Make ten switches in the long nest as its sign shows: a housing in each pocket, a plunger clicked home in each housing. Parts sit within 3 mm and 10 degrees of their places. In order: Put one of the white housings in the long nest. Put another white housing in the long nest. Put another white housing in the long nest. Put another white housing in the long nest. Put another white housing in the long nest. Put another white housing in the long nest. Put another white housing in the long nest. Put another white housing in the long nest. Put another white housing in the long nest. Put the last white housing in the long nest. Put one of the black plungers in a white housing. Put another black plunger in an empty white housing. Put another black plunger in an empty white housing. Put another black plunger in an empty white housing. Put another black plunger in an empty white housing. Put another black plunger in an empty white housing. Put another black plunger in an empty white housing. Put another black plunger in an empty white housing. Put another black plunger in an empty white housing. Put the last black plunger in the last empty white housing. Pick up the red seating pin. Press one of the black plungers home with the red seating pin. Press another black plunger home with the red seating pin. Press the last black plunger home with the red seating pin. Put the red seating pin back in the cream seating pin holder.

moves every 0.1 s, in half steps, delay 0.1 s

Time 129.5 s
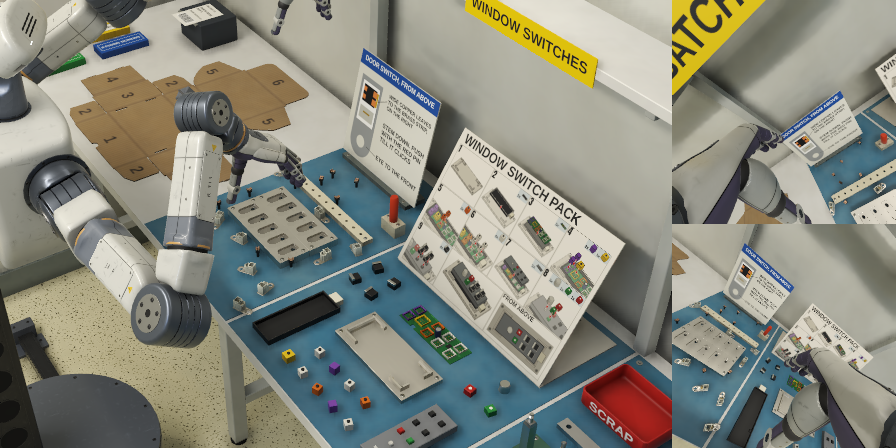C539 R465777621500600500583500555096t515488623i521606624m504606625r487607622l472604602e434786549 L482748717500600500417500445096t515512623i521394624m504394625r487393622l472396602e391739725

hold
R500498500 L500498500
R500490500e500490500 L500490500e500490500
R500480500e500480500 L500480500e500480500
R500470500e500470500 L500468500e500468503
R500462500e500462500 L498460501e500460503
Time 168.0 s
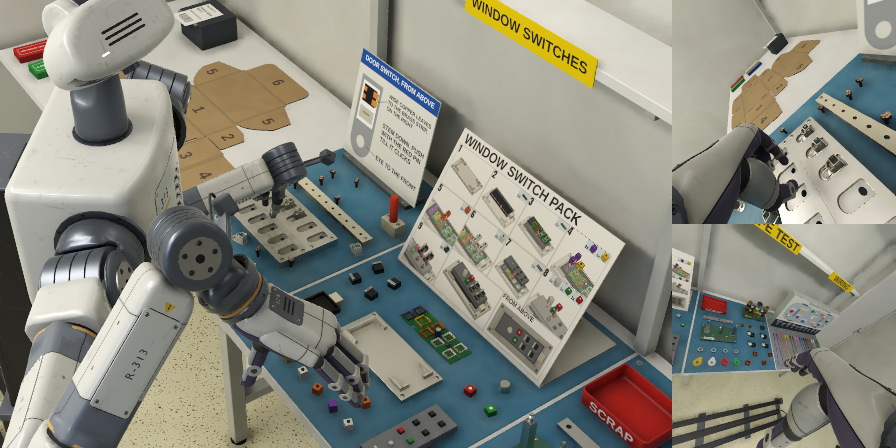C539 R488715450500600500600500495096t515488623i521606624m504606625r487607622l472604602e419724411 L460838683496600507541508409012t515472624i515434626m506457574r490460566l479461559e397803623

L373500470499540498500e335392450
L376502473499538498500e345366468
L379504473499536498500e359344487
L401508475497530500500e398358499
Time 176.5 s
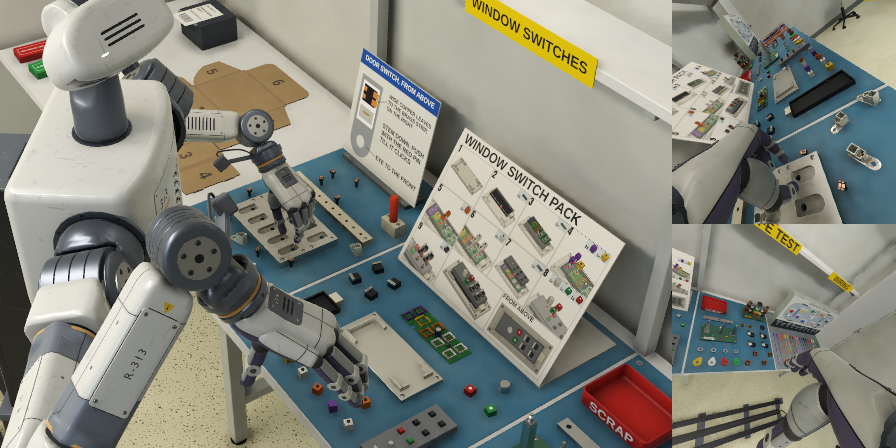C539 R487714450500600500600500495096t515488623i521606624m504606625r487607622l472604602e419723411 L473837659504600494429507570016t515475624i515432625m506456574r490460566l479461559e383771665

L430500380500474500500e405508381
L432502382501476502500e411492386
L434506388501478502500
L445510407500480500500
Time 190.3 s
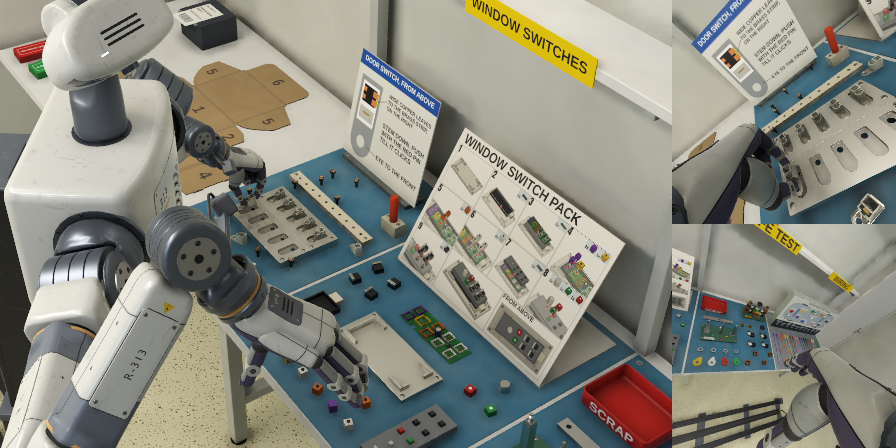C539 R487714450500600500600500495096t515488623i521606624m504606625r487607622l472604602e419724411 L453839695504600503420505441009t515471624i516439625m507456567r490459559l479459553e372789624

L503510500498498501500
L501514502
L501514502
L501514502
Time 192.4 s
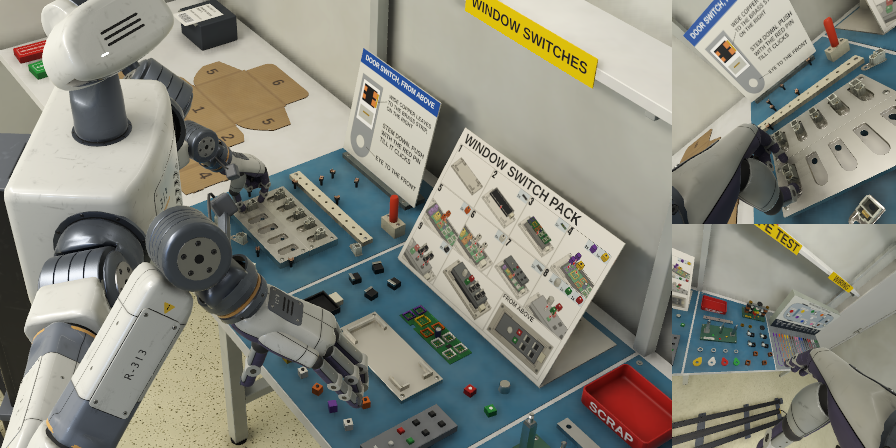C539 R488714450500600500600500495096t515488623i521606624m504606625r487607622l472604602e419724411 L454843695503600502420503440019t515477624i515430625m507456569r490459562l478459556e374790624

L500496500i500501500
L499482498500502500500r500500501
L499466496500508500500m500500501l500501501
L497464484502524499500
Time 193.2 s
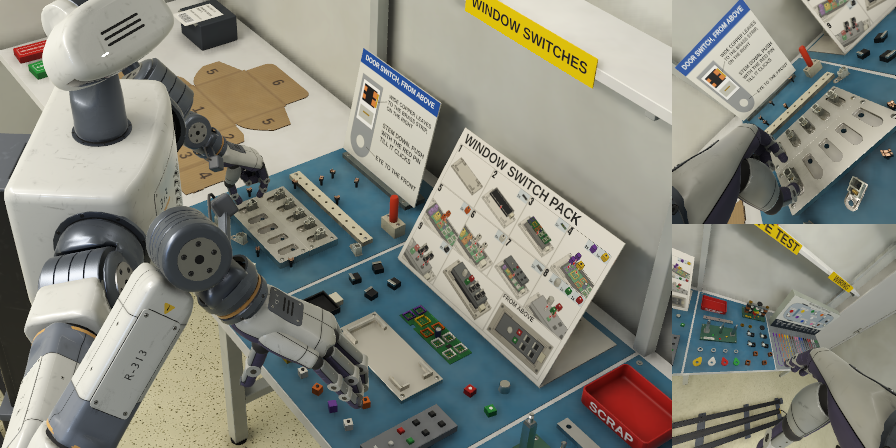C539 R487715450500600500600500495096t515488623i521606624m504606625r487607622l472604602e419724411 L453836690503600502407504465018t515476624i516430625m506457574r490460566l478460559e366780631

L491502444499596496500e513502524
L493506443497594497500e516498537
L492514448499586498500
L494520460499566498500
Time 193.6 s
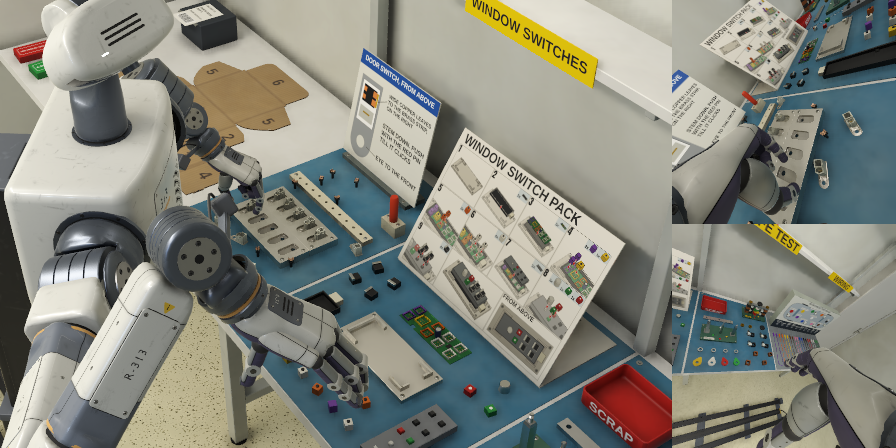C539 R488715450500600500600500495096t515488623i521606624m504606625r487607622l472604602e419724411 L451836681505600499402505519018t515476624i516430625m506457574r490460566l479461559e366777637

L495524476499542498500
L498516489497522500500
hold
hold
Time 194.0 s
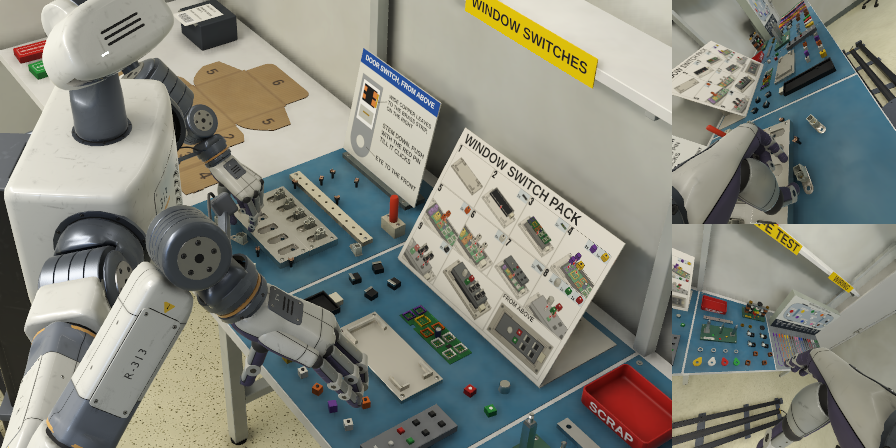C539 R488714450500600500600500495096t515488623i521606624m504606625r487607622l472604602e419724411 L450840673505600496418506557018t515476624i516430625m506457574r490460566l479461559e368776643

hold
L498510494
L495520491
L494526490
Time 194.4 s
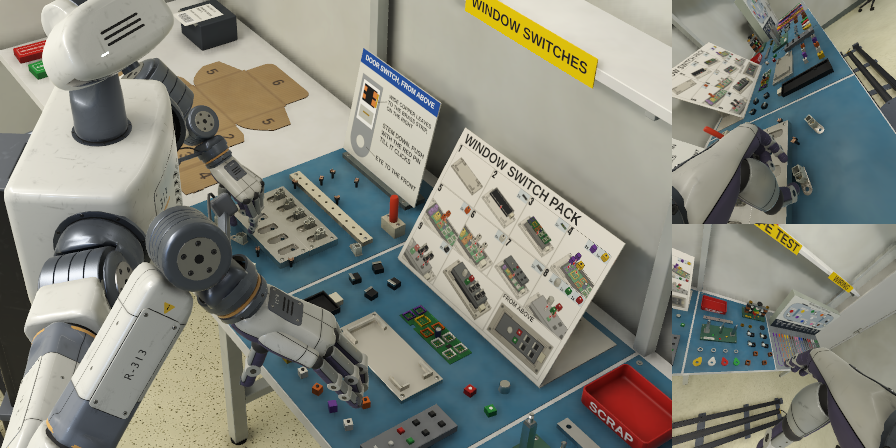C539 R488714450500600500600500495096t515488623i521606624m504606625r487607622l472604602e419723411 L450841672505600496419506558018t515476624i516430625m506457574r490460566l479461559e369776643

L498522494
L500516497
L500510500
L498506501
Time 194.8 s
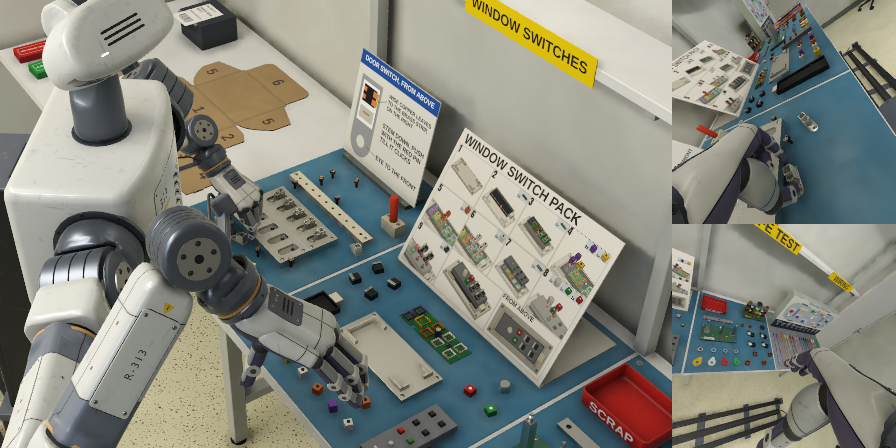C539 R488715450500600500600500495096t515488623i521606624m504606625r487607622l472604602e419724411 L450845671505600496419506558018t515476624i516430625m506457574r490460566l479461559e369778642

hold
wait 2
Lt500496500i500503500
hold
Lt500496500
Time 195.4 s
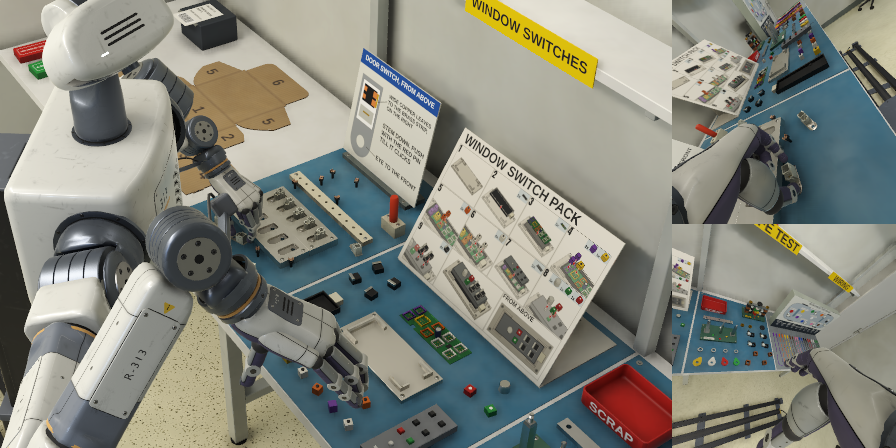C539 R488714450500600500600500495096t515488623i521606624m504606625r487607622l472604602e419724411 L449846672505600496419506558017t515476624i516430625m506457574r490460566l479461559e369778641

Lt499497500i499503500
Lt499497500
Lt500497500i500503500
Lt500497500i500504500
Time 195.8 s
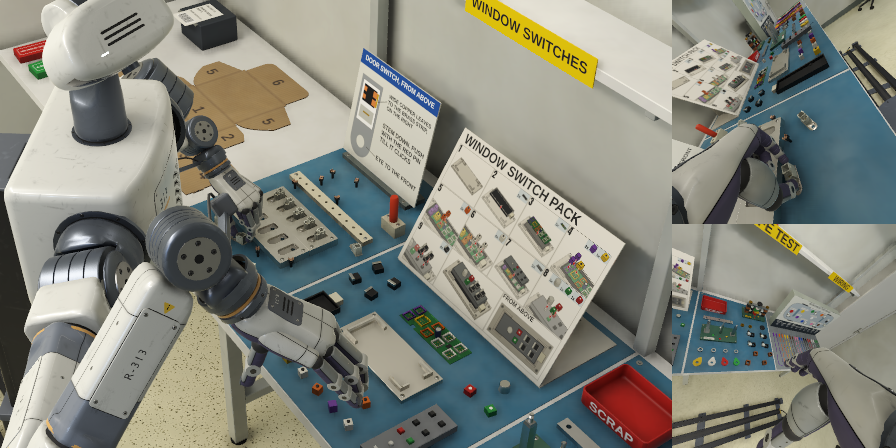C539 R488714450500600500600500495096t515488623i521606624m504606625r487607622l472604602e419724411 L449846672505600496419506558011t515471624i515434625m506457574r490460566l479461559e369778641

Lt500497500
Lt500499500i500502500
Lt500497499i500503499m500500499
Lt501496499i501505499m500500497r500500497l500500498
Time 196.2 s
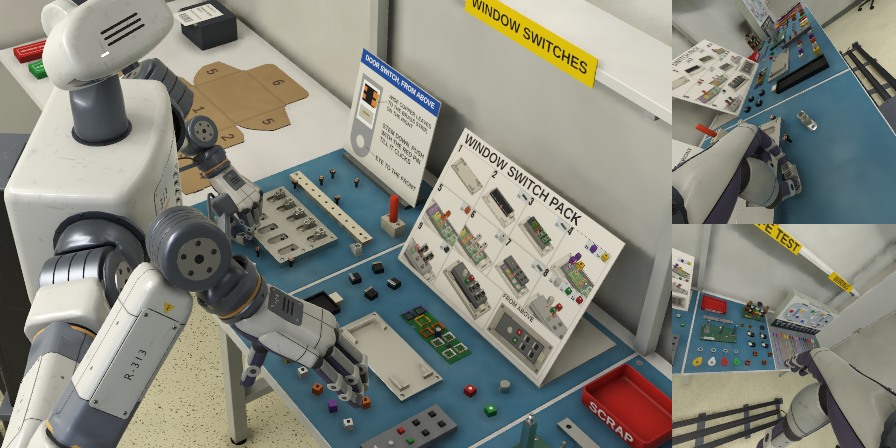C539 R488715450500600500600500495096t515488623i521606624m504606625r487607622l472604602e419724411 L449846672505600496419506558009t515469624i515435625m506457574r490460566l479461559e369778641

Lt501494499i501506499
L501490502500496500500m500500497r500500497l501500497
L503472503500492500500t500494499m500500497r500500497
L506458510500474500500m500500497l501499498
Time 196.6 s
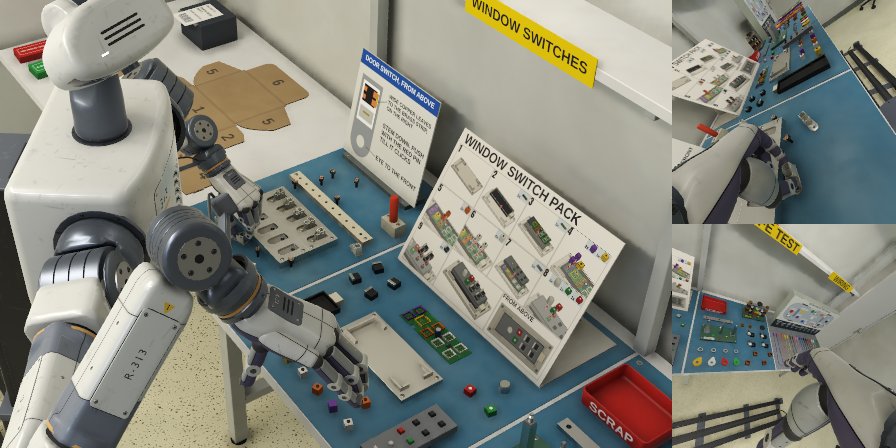C539 R488714450500600500600500495096t515488623i521606624m504606625r487607622l472604602e419724411 L450844672505600496418506556007t515469624i516436626m506457571r490460563l479461557e369778641

L511454519500452500500m500500497r500500497l500499498
L518466530500428500500
L523484536501414502500
L526496539501406502500m500499499r500499499l500499499e508540432
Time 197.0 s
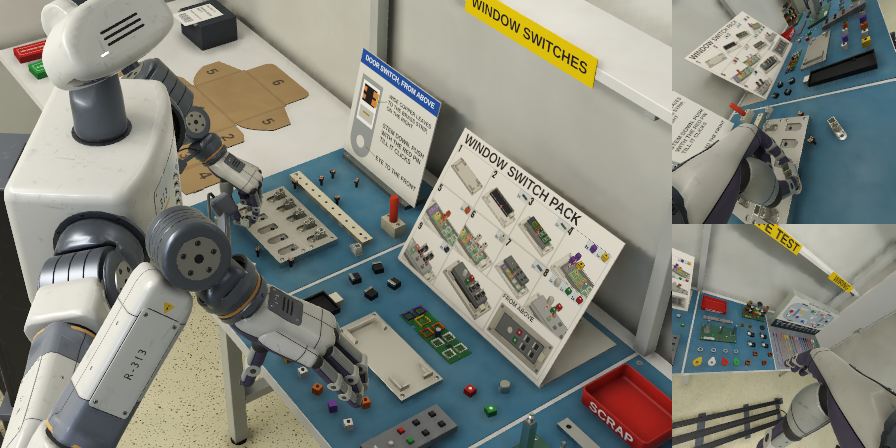C539 R487714450500600500600500495096t515488623i521606624m504606625r487607622l472604602e419724411 L452837676506600498403506523007t515469624i516436626m506456567r490460560l479460554e366777636

L527500540500404500500e528556425
L526502539500406500500e545566421
L523504533500418500500e560568426
L518510524501440502500
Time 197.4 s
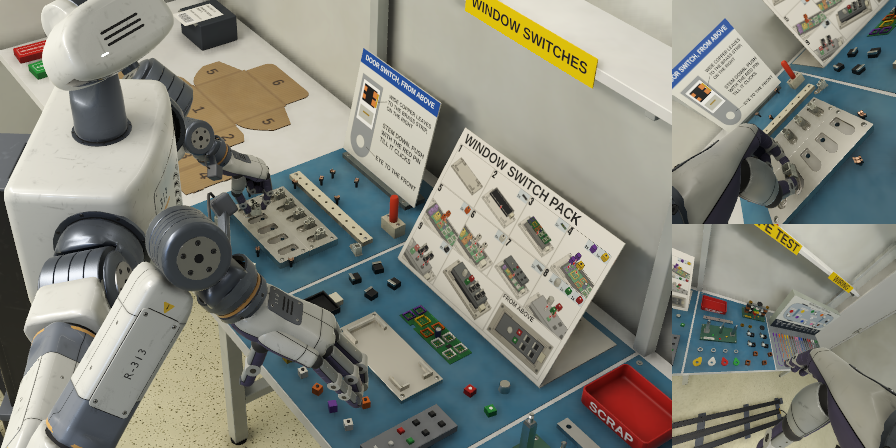C539 R487714450500600500600500495096t515488623i521606624m504606625r487607622l472604602e419723411 L457837684505600501408505461008t515469624i516436626m506456567r490459559l478459554e370787623

L512518514501464502500
L505518506501484502500
hold
hold
